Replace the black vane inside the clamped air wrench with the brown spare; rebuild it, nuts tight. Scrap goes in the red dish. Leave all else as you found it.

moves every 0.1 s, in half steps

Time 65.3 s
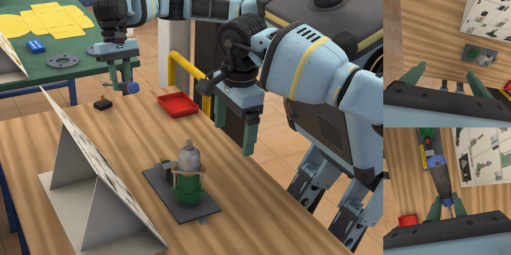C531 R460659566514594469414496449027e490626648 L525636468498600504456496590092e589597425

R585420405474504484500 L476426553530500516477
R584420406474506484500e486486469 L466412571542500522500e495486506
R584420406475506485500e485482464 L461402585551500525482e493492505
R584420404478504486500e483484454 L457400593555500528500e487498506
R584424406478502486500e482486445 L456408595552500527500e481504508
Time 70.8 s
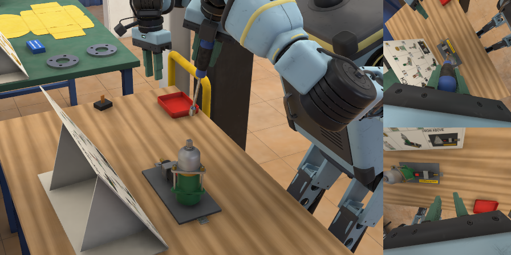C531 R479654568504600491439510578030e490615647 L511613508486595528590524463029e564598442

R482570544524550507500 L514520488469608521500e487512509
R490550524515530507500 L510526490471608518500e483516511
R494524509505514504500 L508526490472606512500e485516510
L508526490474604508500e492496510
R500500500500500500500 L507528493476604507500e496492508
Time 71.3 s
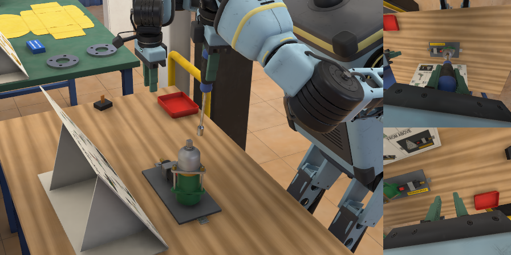C531 R477662573500600500456500590030e490617649 L513620506494599512512513402029e560601445

L505528494479606505500e502480506
L504534495480602499500e507464507
L503530493483596497500e509464506
L502538496491566497500e503492501
L502542499497526499500
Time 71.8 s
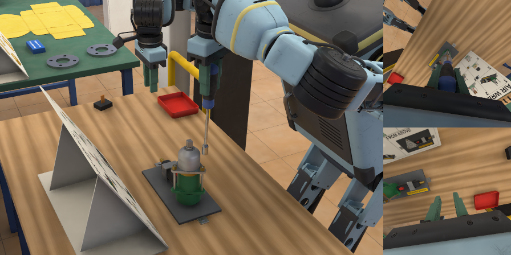C531 R477663573500600500455500589030e490618649 L514630504500600500439500421029e561595447

L500526500
L500512500500500500500
hold
hold
hold
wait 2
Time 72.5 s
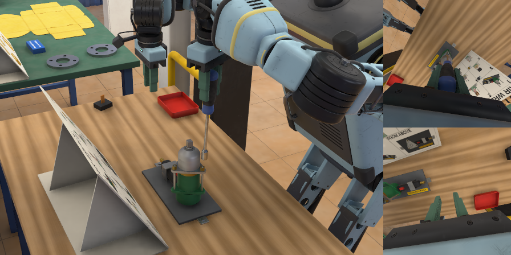C531 R477663573500600500455500589030e490617649 L514633504500600500439500421029e561597446

L497508499502478499500
L494518502502454499500
L492522503502446496500
L492520503502452496500e498502501
L496516501502470499500e502498499
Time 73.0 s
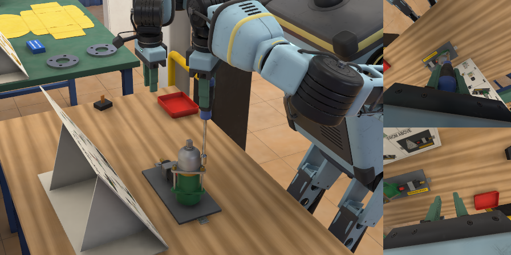C531 R477663573500600500455500589030e490617649 L513637505502600502470502405029e560598446

L500512500
L500514500
L500514500500492500500
L498510501500450500500
L498504501500408500500e507482500
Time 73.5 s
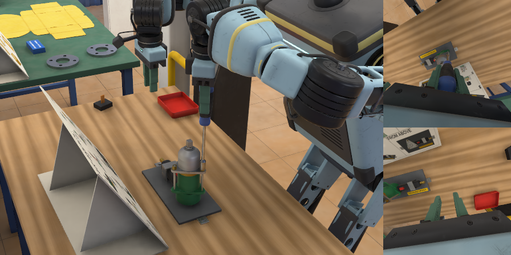C531 R477663573500600500455500589030e490617649 L512640505501600502491503400029e560599445

L498500501500388500500
L499500503500384500500
L499500503500382500500e508476502
L498498501500390500500
L499498498500432500500
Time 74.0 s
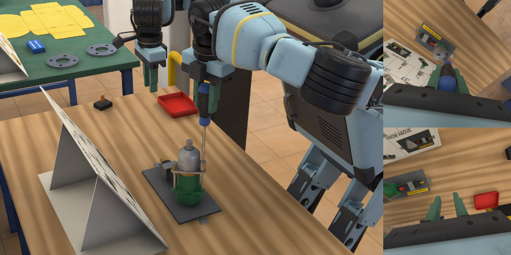C531 R477663573500600500455500589030e490617649 L512641505499600502582502443029e563593446

L499498498500474500500
hold
R500500500
L500498500498494501500
L500498500498456501500e505484504
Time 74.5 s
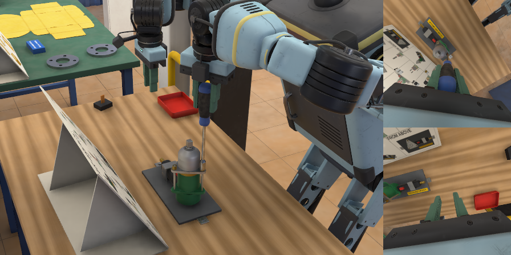C531 R477663573500600500455500589030e490617649 L512641505499600502589502454029e563593446

L500500500500416500500e506474508
L499500498500398500500
L497498499500394500500e508468512
L497498499500394500500
L500498500500392500500
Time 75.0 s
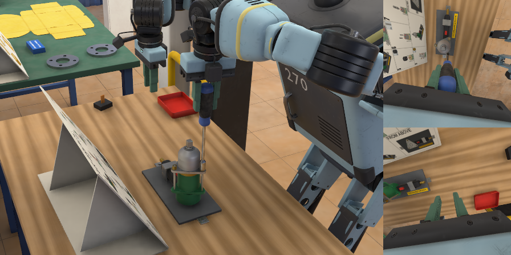C531 R477663573500600500455500589030e490617649 L512641505498600501591502542029e565586448

L499498498500392500500e506470515
L499498498500394500500
L499498498500394500500e507470517
L499498498500394500500
L499498498500392500500e510468518
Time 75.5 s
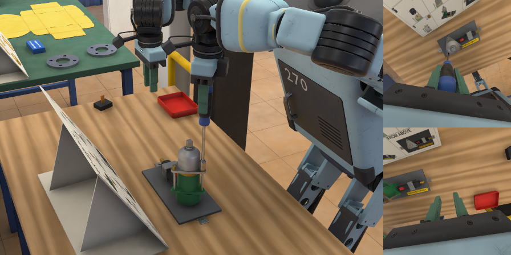C531 R477663573500600500455500589030e490618649 L512641505499600498514502599029e567578451

L502498499500392500500
L502498499500394500500e511468519
L502500499500394500500
L502498499500394500500e509470523
L502498499500394500500
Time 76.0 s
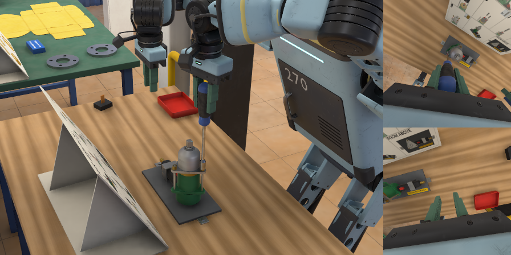C531 R477663573500600500455500589030e490617649 L512640504501600498423502564029e569570457

L500498500500396500500e511470527
L501498502500398500500e507478522
L501498502500398500500e505488511
L503498501500400500500
L500500500500432500500
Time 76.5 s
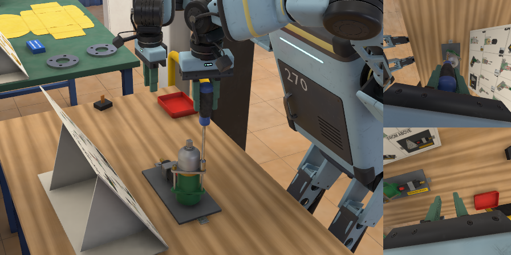C531 R477663573500600500455500589030e490617649 L512640505503600499402502482029e571565461

L500500500
hold
L500500500500500500500
L500498500
L500490500
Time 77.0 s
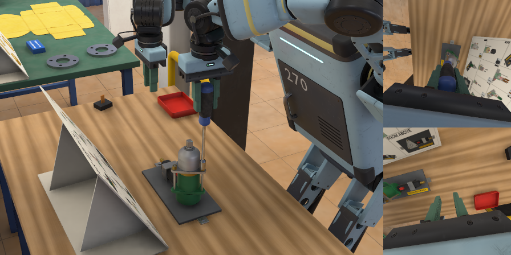C531 R477663573500600500455500589030e490617649 L512640505503600500407503463029e571564462

L502478499500502500500e503502491
L500480500501540502500e496520473
L499488498500586500500e489532469
L499498498498612501500e486536473
L497498499498618501500
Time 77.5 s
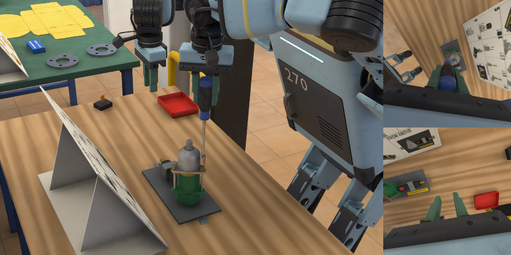C531 R477663573500600500455500589030e490617649 L512637504502600499401502515029e570569457

L498500501500618500500e485534479
L498498501500618500500
L498502501500618500500e489530483
L498504501499618498500
L500500500498616501500e493526486
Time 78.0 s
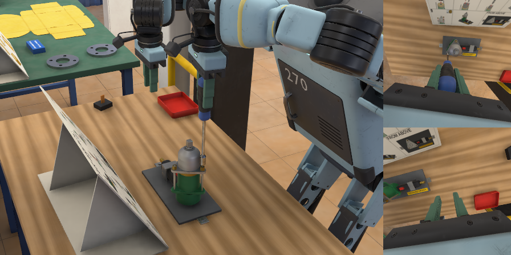C531 R477663573500600500455500589030e490617649 L512637505500600498480502598029e566579451

L501498502498618501500
L501500502500618500500
L499502503500616500500e490528490
L498502501500612500500
L501500502498608501500e494522492
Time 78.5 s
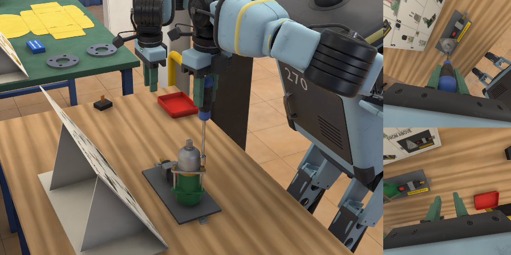C531 R477663573500600500455500589030e490617649 L512637505498600500577502564029e564586448

L501500502498606501500e497514495
L503498501500612500500e497514495
L503500501500616500500
L501502502500618500500e493526493
L502502499498618501500
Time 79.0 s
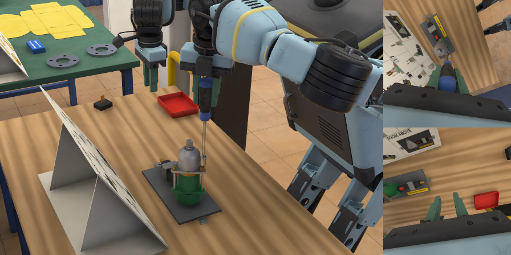C531 R477663573500600500455500589030e490617649 L512637505499600502593502463029e563592446

L503500501498618501500e493520497
L503500501500618500500
L500500500500618500500
L501502497500618500500e493524497
L501500497499618503500
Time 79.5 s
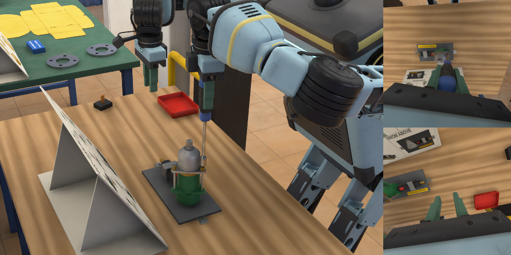C531 R477663573500600500455500589030e490617649 L513637505501600502508502400029e560599446

L500502500501592502500
L500504500500544500500
L499508498
L500514500500502500500e502498499
L501514502500476500500
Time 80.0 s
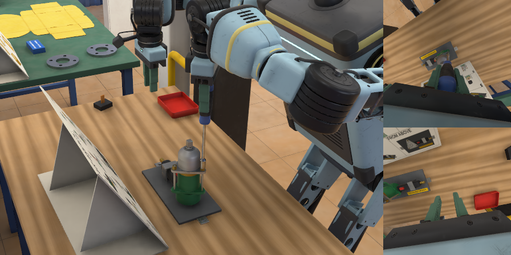C531 R477663573500600500455500589030e490617649 L513640505502600502479502402029e559602446

L501506502500428500500
L501500502500396500500e508484497
L502500499502386499500
L499500498501386497500e509478499
L497500499499386498500
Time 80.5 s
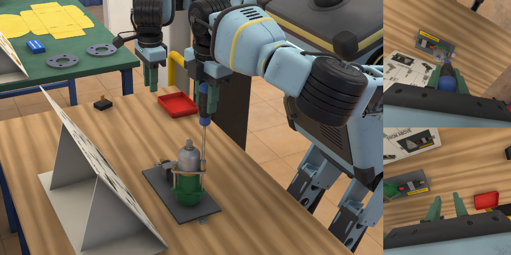C531 R477663573500600500455500589030e490617649 L512640505499600503561503421029e561598445

L496498501499386498500e505474507
L496498501499386498500
L497498502499386498500e505474507
L499498503498386501500
L501498502498386501500
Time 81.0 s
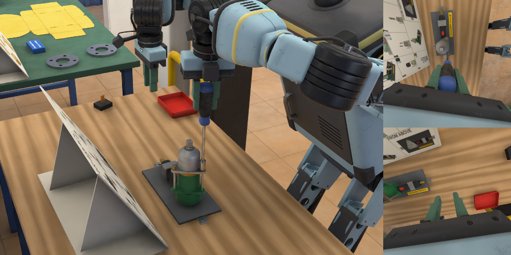C531 R477663573500600500455500589030e490617649 L512640505498600501599502516029e563592446

L501498497500392500500
L499498496502394499500
L499500496502390499500e507476507
L499500496499388498500
L499498498499384498500
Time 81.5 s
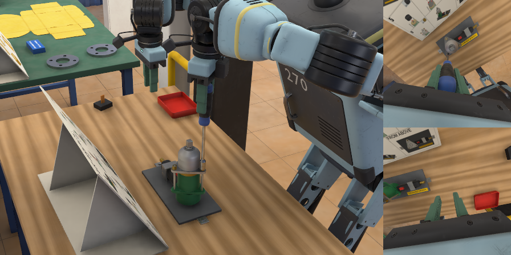C531 R477663573500600500455500589030e490618649 L512640505499600499526501596029e564586448

L497498499499384498500e504470517
L500498500498386501500
L503498501498386501500e509468516
L504500499500386500500
L504500499500386500500e513468513
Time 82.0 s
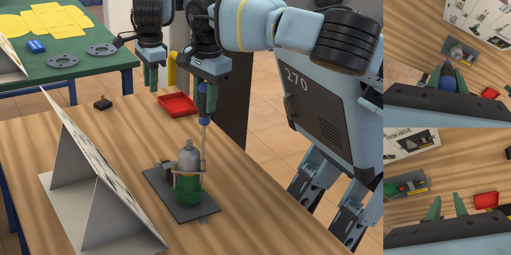C531 R477663573500600500455500589030e490617649 L512640505501600498428502569029e566579452

L503498498500386500500
L502498496500384500500e512468518
L499500498500384500500
L498498501499386498500e510468525
L499498503499386498500
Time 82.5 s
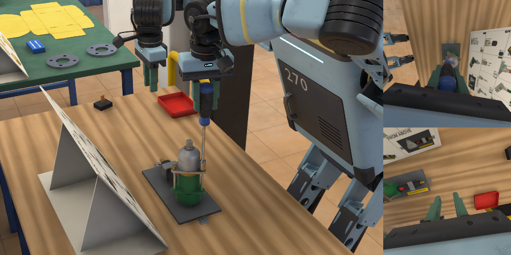C531 R477662573500600500455500589030e490617649 L512640504503600500405503469029e569571456

L501498502498404501500e513468523
L503498501498448501500
L502498499498484501500
hold
hold
hold
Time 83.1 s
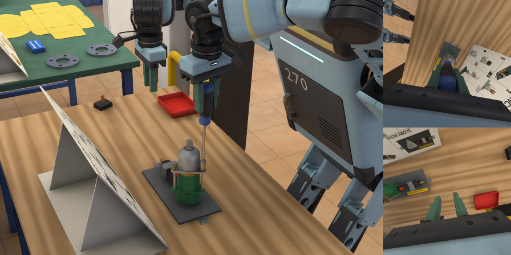C531 R477663573500600500455500589030e490617649 L513640505502600501421502438029e571567459

L500488500
L499478498500508500500
L499480498500548500500
L499490498500594500500e492522481
L499496498500614500500e489528481
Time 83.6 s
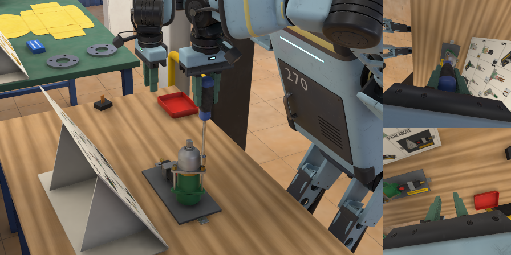C531 R477663573500600500455500589030e490617649 L512637504502600500405502470029e570569457

L498498501500616500500
L498502501500616500500e488532479
L498500501498618501500
L498502501500618500500
L498502501500618500500e489532483
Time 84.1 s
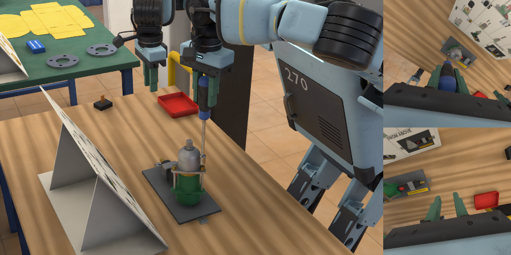C531 R477663573500600500455500589030e490617649 L512637505501600498430502572029e567578452

L498500501500618500500
L501500502498618501500e492526488
L501502502500618500500
L499500503500618500500e493524490
L499500503498618501500
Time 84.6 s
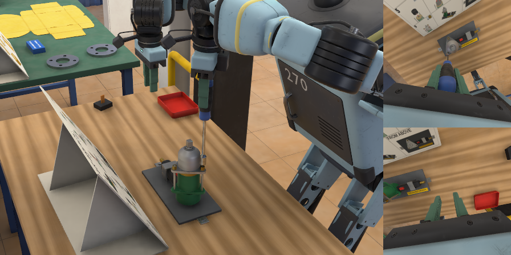C531 R477663573500600500455500589030e490617649 L512637505499600499533501594029e564585448

L499500503498618501500
L501502502500618500500e493528490
L501500502500618500500
L503500501498618501500
L503500501498618501500e494524495
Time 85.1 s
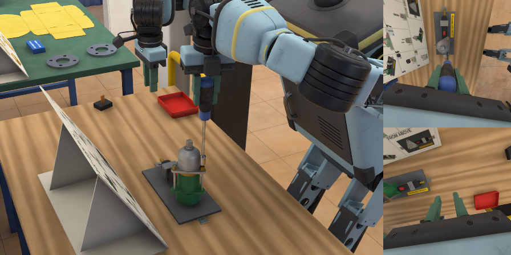C531 R477663573500600500455500589030e490617649 L512637505498600501599502512029e562593446

L502500499498618501500
L503500501500618500500e493522497
L503502501500618500500
L502500499498618501500e493520500
L502500499498618501500
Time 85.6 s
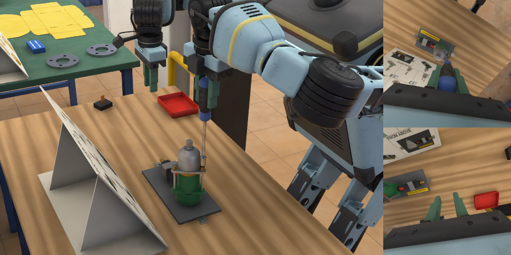C531 R477663573500600500455500589030e490617649 L512637505500600502555502417029e560599446

L502502499500610500500e492516503
L499504498500568500500
L499504498500524500500
L500510500
L500516500500492500500
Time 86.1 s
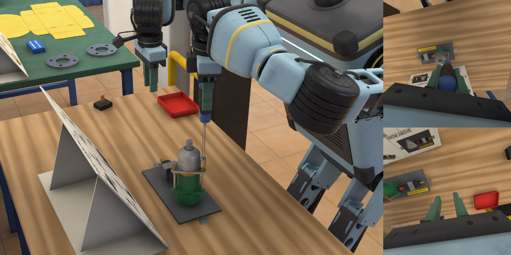C531 R477663573500600500455500589030e490617649 L513639505501600502506502400029e559602446

L500512500500452500500
L500512500500408500500e507490495
L497512499502386499500e506484498
L494512502502382499500e504482502
L495512503500380500500e506482501
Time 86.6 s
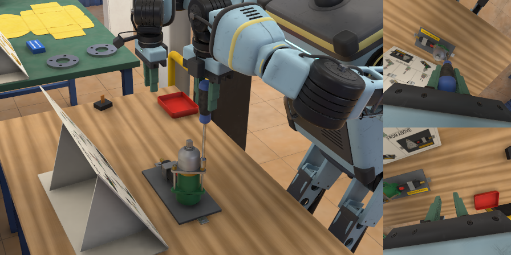C531 R477663573500600500455500589030e490617649 L512639505500600503574502433029e561599445

L496512505500380500500e504484502
L498512501500382500500e507482500
L500512500500382500500e509482499
L498512497500382500500e507480500
L497512495502382499500e506480505
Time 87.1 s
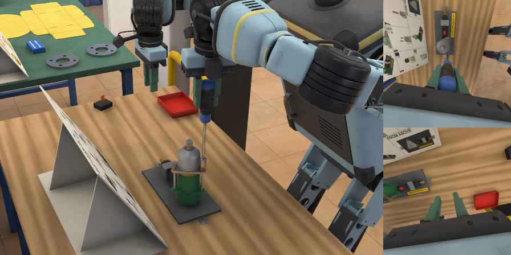C531 R477662573500600500455500589030e490617649 L512639505498600500593502536029e562593446

L497512495502382499500e506478505
L496512498499380498500
L496512498499380498500
L497512499499380498500e506478508
L502512499500380500500e508474509
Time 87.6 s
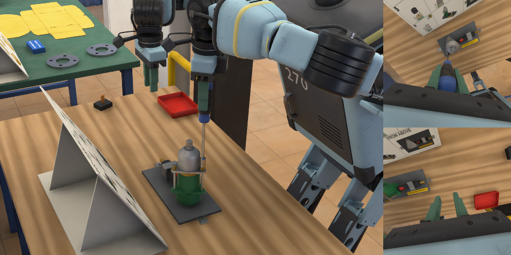C531 R477663573500600500455500589030e490617649 L512639505499600499510501600029e564586449

L503512498500382500500e510474508
L502512496500382500500e508476509
L502512496501380497500e510474510
L501512494501380497500e508476512
L499510496501382497500e509474513
